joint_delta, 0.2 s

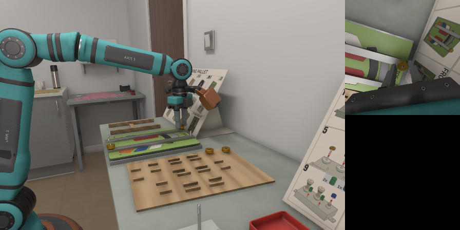R joints 25 9 96 0 76 53, 679 -283 52, 0 1 -100, 98 22 0, 32. Camera 112 -980 310, 58 78 -24, 79 -61 -4

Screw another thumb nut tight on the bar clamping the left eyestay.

R499500501498498559500
